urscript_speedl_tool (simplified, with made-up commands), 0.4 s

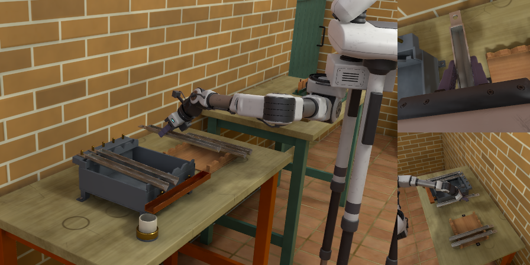R -92 643 1804, -58 73 37, 53 0 85, 28. Base. Camera 792, 2 33 94, 100 -6 0

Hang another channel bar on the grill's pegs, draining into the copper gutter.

speedl(in_tool([0.040, -0.217, -0.066, 0.00, 0.01, 0.01]), a=5)
rq_move(214)
set_base([0.000, 0.000, 0.000])
